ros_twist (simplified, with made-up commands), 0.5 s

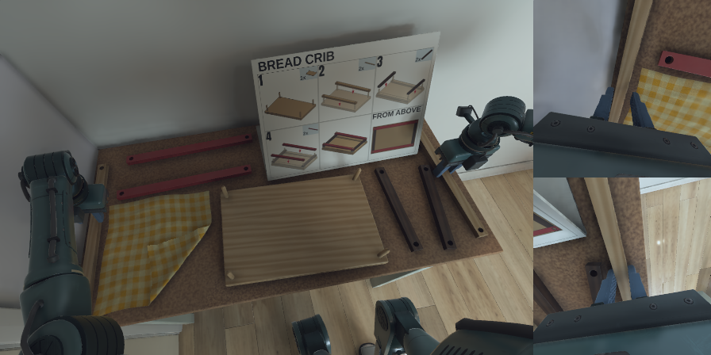R 472 -261 14, 0 0 -100, 2 -100 0, 22. L 511 627 50, 1 26 -96, -2 -96 -26, 31. Base. Camera 208 243 639, 48 -7 -88, -19 -98 -3

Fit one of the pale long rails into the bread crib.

right_twist: {linear: {x: 0.000, y: 0.003, z: 0.118}, angular: {x: 0.00, y: 0.00, z: 0.00}}
right_gripper: {position: 0.000}
left_twist: {linear: {x: 0.000, y: 0.000, z: 0.000}, angular: {x: 0.00, y: 0.00, z: 0.00}}
left_gripper: {position: 0.031}
cmd_vel: {linear: {x: 0.000, y: 0.000}, angular: {z: 0.000}}
